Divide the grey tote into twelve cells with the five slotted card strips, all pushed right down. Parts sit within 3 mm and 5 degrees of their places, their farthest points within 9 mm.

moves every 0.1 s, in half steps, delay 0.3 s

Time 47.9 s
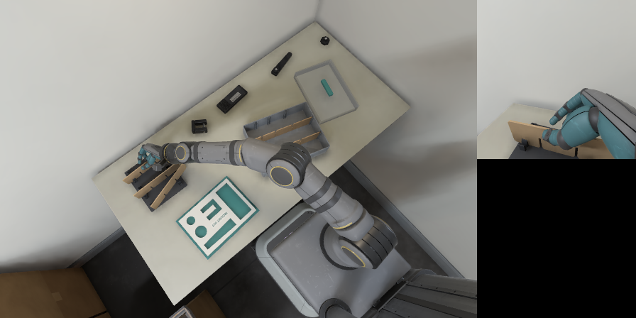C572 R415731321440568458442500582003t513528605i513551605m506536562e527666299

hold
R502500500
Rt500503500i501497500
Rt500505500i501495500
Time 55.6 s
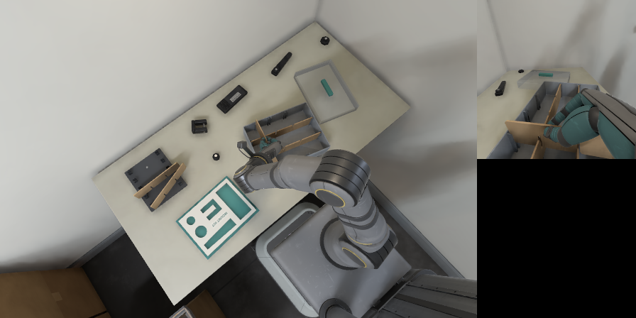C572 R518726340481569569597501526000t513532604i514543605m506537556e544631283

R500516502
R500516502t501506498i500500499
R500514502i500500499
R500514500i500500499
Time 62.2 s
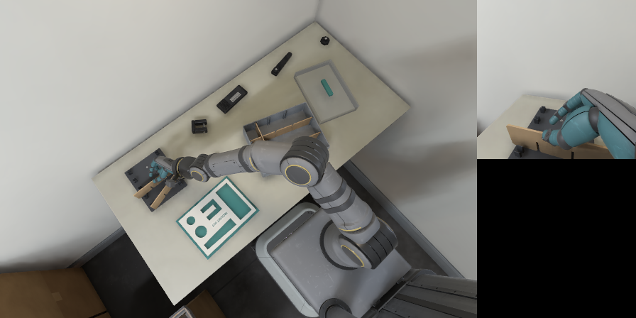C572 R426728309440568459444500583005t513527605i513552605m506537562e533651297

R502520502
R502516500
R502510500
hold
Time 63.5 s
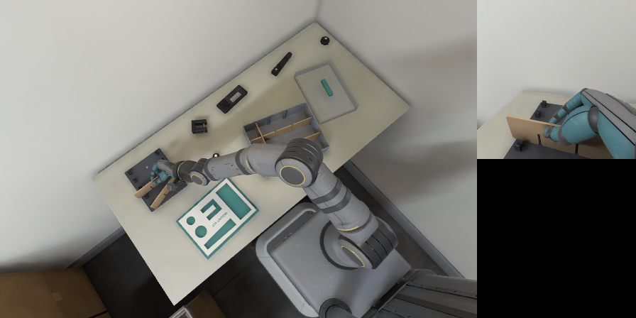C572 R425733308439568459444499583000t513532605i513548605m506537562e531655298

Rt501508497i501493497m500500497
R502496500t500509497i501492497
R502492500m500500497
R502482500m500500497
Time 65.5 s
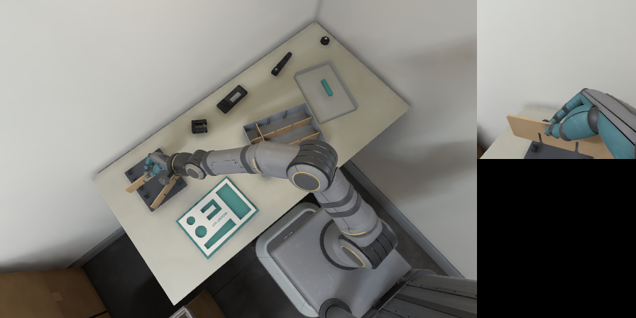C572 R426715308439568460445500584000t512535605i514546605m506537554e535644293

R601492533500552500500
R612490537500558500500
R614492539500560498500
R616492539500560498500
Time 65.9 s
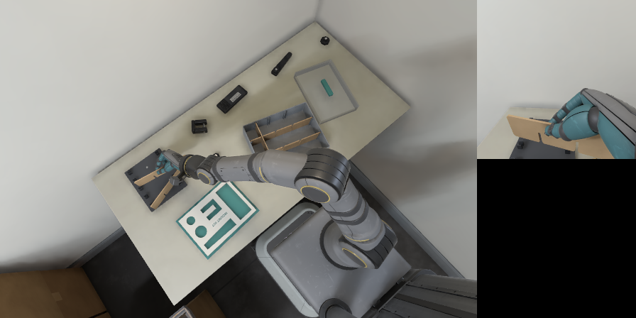C572 R437714312432568472462500592000t512535605i514546605m506537554e538637286

R614496537500560498500
R614498537500560498500
R612500537498560498500t502508497i501493498
R612500537498558498500
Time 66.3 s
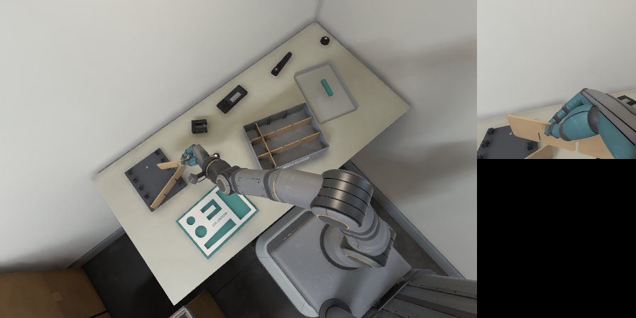C572 R456713319426568496496501600000t512535605i514546605m506537554e543628273

R610502537500558498500
R610502537500558498500
R610504537500560498500
R610504537498560500500
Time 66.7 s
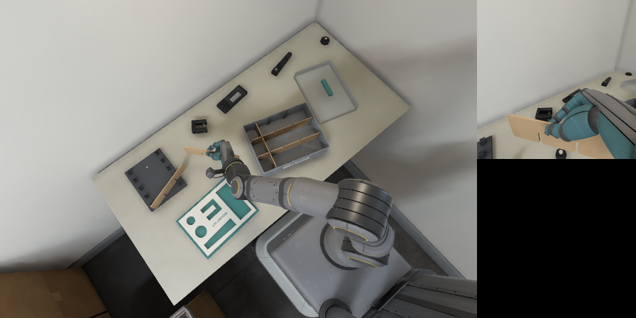C572 R475712325430568521530501595000t513535605i513547606m506537554e548624268

R608506537500560500500
R606506539500560500500
R608510539500560498500
R608512539498558498500
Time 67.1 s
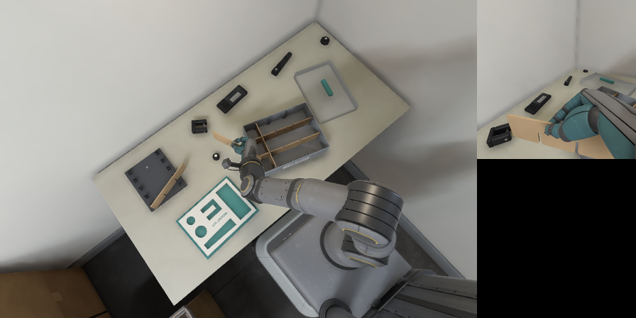C572 R495713332441568544561502579000t513535605i513546606m506537554e552623267

R604514539498558500500
R593514534500552500500
R579514532500544500500
R557514523500532498500
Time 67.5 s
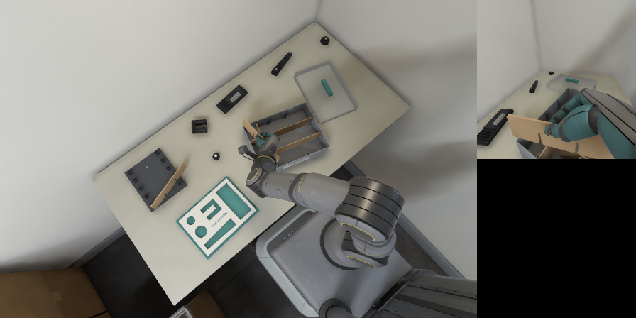C572 R514715339460569561585502553000t513535605i513546606m506537554e552623268

R539508516500522500500
R520504507
hold
R502500502
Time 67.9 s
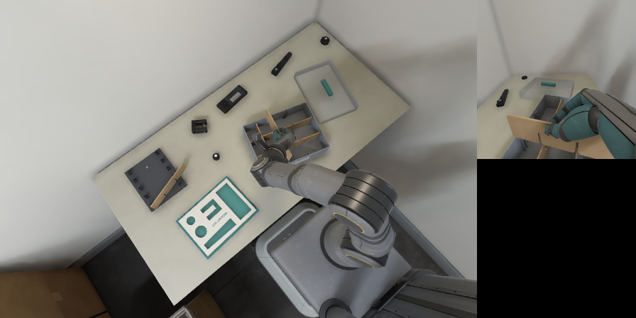C572 R528717344477569569595502530000t513535605i513546606m506537554e550624271

hold
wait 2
R500504500500498496500
R500506500500496494500
R500508500
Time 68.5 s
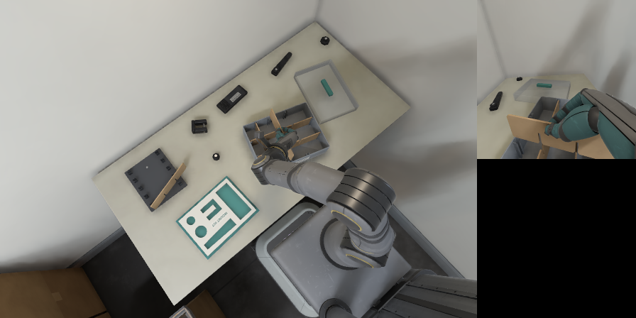C572 R530718345479568570596502527000t513535605i513546606m506537554e550625272

R500508502
R500510502
R500514502
R500518502
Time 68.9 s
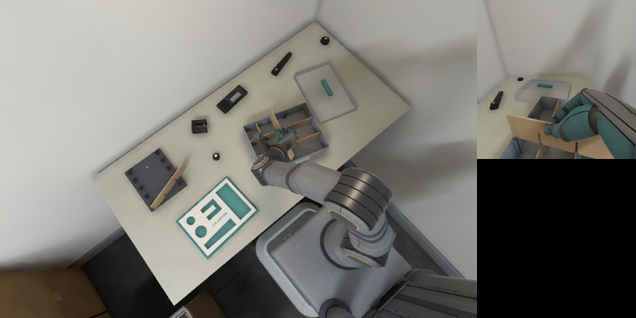C572 R530719344479569570596499529000t513535605i513546606m506537554e549625272

R502520500
R502514500
R502508500
hold
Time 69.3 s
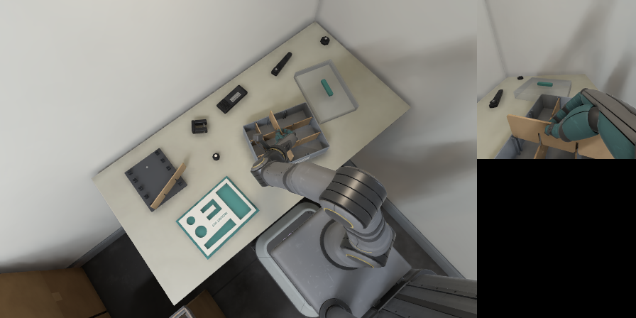C572 R530721345479569570596499529000t513535605i513546606m506537554e547626273

hold
hold
hold
R500504502
R500510502
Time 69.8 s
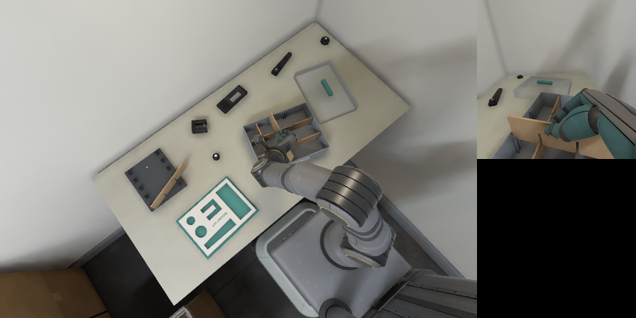C572 R530723344479569570596499529000t513535605i513546606m506537554e546627274

R500514502
R500514500t500507497i501492497
R500514500
R502514500t501505498i501494498m500500501
R502514502
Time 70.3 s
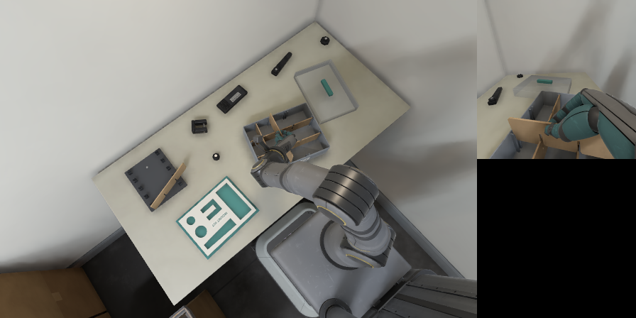C572 R530724345479569569596499529000t513535605i513546606m506537554e545628274

R502514502m500500502
R500514502
R500516500
R500514500
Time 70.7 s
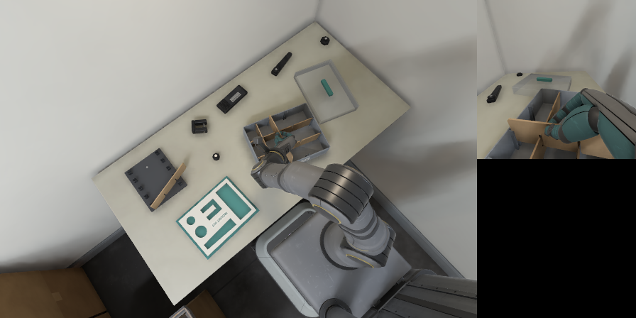C572 R530726344479569569596499529000t513534605i514546606m506537554e543629275

R500516502
R500514502
R500514504
R500514502i501494498
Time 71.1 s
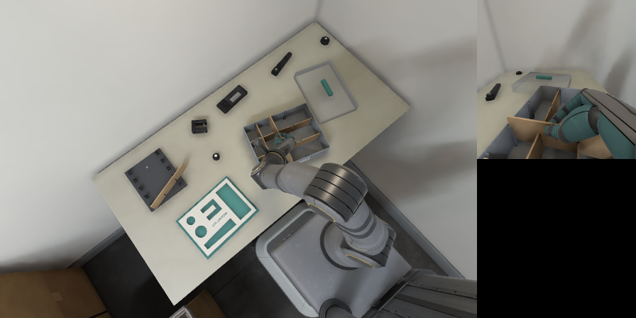C572 R530729344479569569596499529000t513534605i514546606m506537556e541630276

R500516502t501506498
R500516502
R500514502
R502514502t500507498i501493498
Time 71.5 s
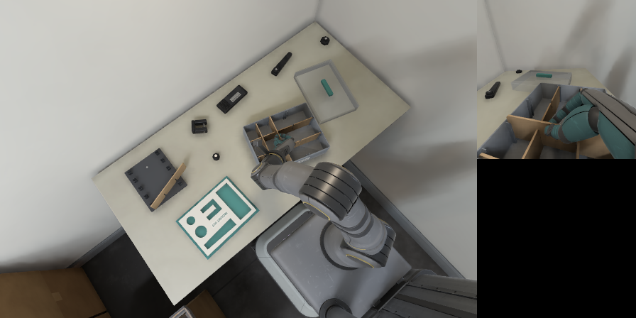C572 R530732344479569570596499529000t513534605i514546605m506537556e539632277

R502514502
R502514500
R500516502t501508497i501493497m500500499
R500518502
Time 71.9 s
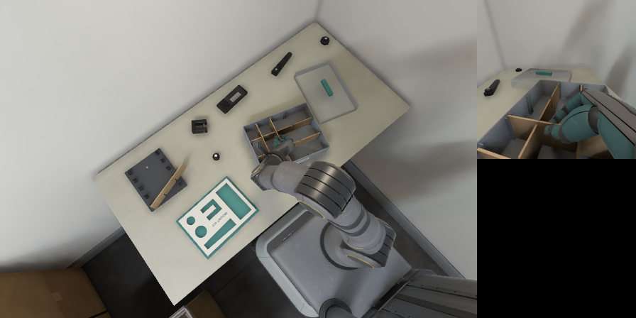C572 R530734344479569570596499529000t513534605i514546606m506537556e537633278

R500520502
R500524502
R500500502500500500500
hold
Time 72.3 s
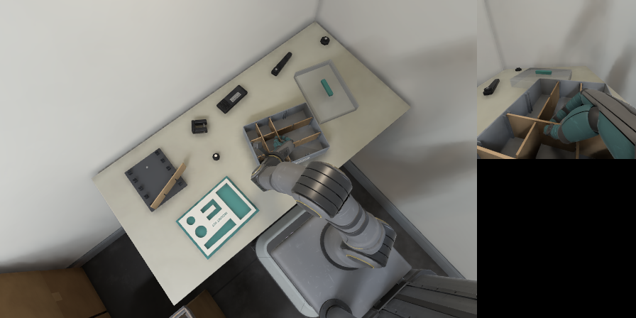C572 R530735344479568570596499529000t514534605i514545605m506537554e536635279

hold
R500502502
hold
hold
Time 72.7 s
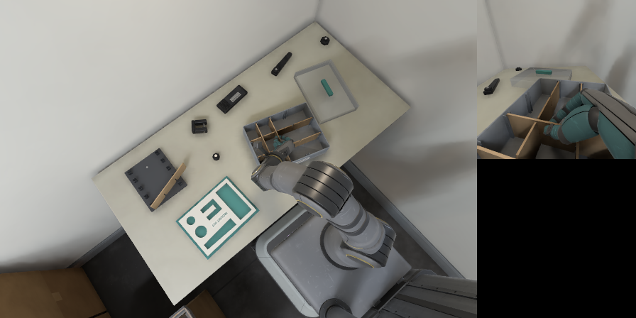C572 R530735344479569570596499529000t514534605i514545605m506537554e537634278

Rt500506499i501495499
R500500502t500502500i500499500
Rt500499500i500501500
Rt500498499
Rt500498499i500502499
Rt500497500i500502500
R500498500t500496500i499504500
R500494500t500497500i499502500
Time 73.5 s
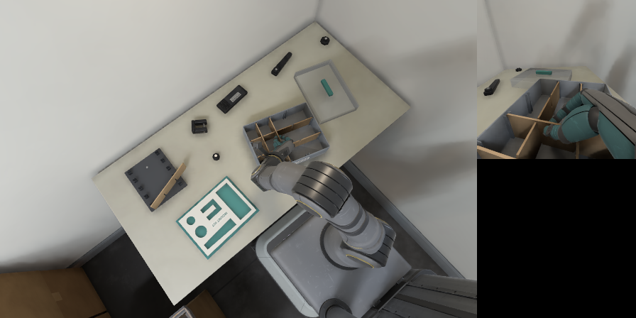C572 R530735344479568570596499529000t514533605i514547605m506537555e536634278

R500484500i500501500
R498474500498498500500t500499500i500501500m500500502
R486462495500488500500t499499500
R469454487500478500500m500500506
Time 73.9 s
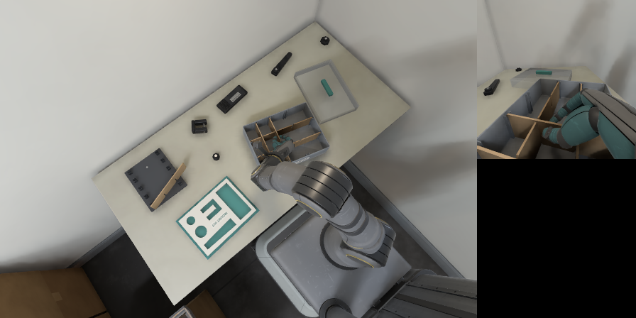C572 R530735344479568570596499529001t514529604i513549605m506537555e536634278

R445456476502460502500i500501500
R427466467502448502500m499500504
R416478462504440504500
R412486462506438504500m500500501
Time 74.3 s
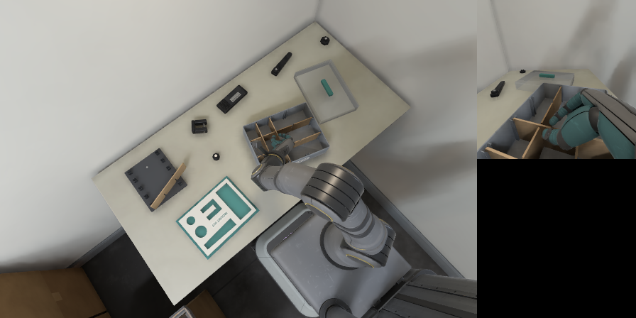C572 R527729344475569569594499534003t513528604i513550605m506537557e541630276

R412490462508438506500m500500501
R412492462506436508500
R412494462504436508500
R410496464504436508500
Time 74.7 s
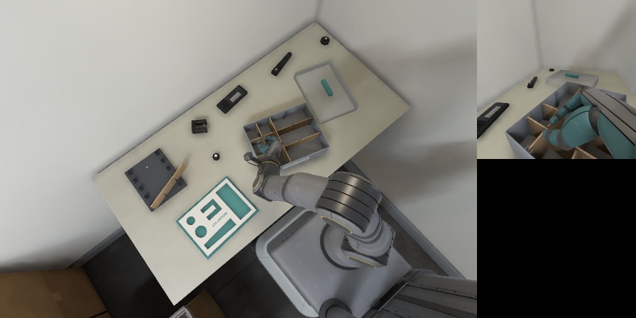C572 R513724337454567558578499563003t513528604i513551605m505537561e545626271

R410498464502436506500
R408498464502436506500
R408498464500436504500
R406498464500436502500
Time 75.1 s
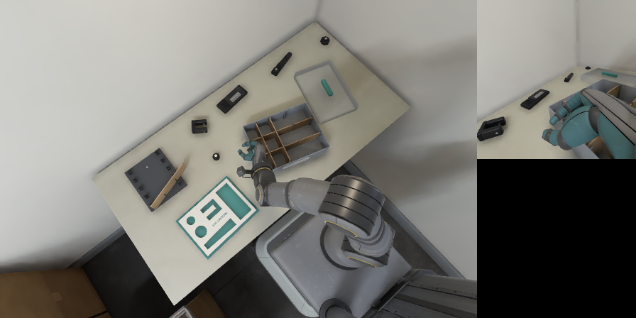C572 R497723330432563539549500587003t513528604i513551605m505537562e546626270

R405498466498436498500
R405500466498436496500
R405500466500436494500
R405502466500436494500
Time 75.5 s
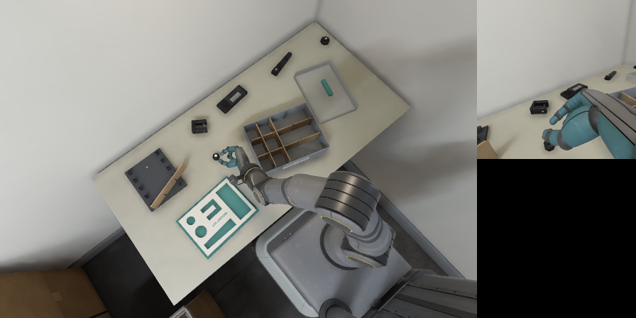C572 R480723322421561511513500599003t513528604i513551605m505537562e545627272

R403504466502436492500
R403508466502436492500
R403510466502436494500
R405512466502438494500e479556569
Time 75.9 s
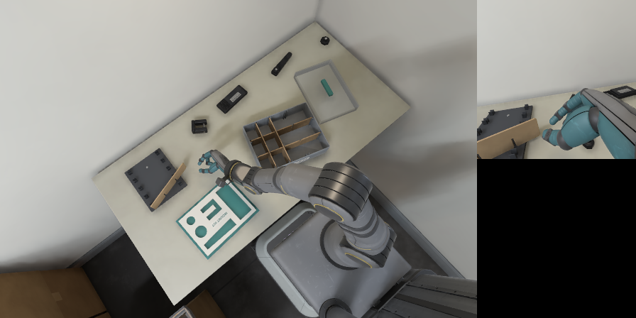C572 R464723315425563481475500597003t513528604i513551605m505537562e543630277

R413514470502444498500
R425514475502454498500
R445512484502466500500
R464506492500478502500
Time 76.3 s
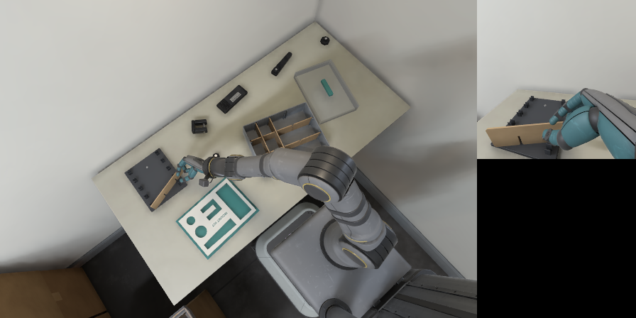C572 R447725307440567456441501581003t513528604i513551605m505537562e539637287

R482504497500488502500
hold
hold
hold
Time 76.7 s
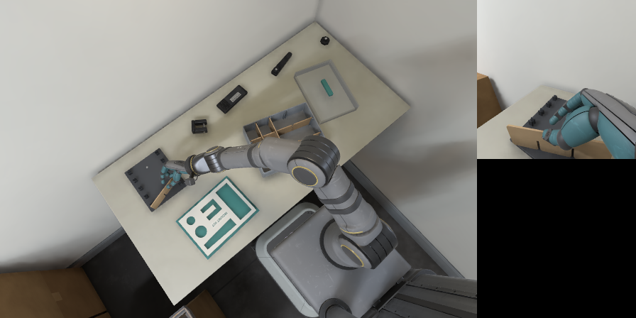C572 R437727303453568444424500565003t513528604i513551605m505537562e536646296

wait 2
R502502500
R502506500
R502514500
R502520500
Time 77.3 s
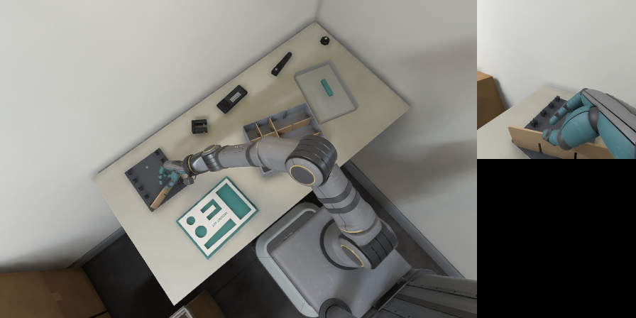C572 R436728303454568443422500563003t513528604i513551605m505537562e536647296

R502522500
R502520500
R500514500
R500510500
